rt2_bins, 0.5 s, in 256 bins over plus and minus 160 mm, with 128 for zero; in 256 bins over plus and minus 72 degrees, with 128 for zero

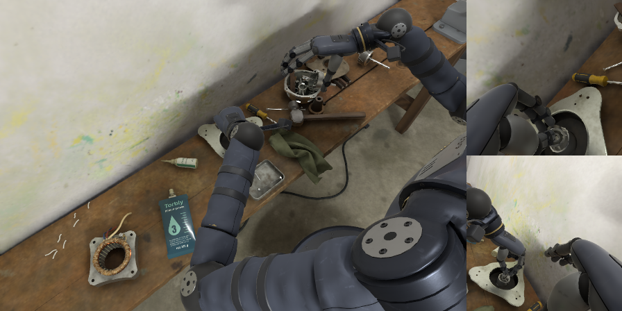R 466 -101 206, 17 47 -87, 66 60 45, 96, tips 15 -12 123, 21 106 124, 4 106 125, -13 107 122, -28 104 102. L 550 67 55, 20 -9 -98, -90 38 -22, 2, tips 15 -38 124, 23 -56 124, 6 -55 125, -10 -42 60, -22 -40 54. Base. Camera 137 405 783, 41 -33 -85, -66 -75 -3

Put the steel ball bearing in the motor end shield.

0 128 128 128 128 128 128 0 128 128 128 128 128 128 128 128 128 128 128 128 128 128 128 128 128 126 131 136 136 208 128 135 129 128 122 129 128 120 129 128 130 131 128 128 130 128 128 128
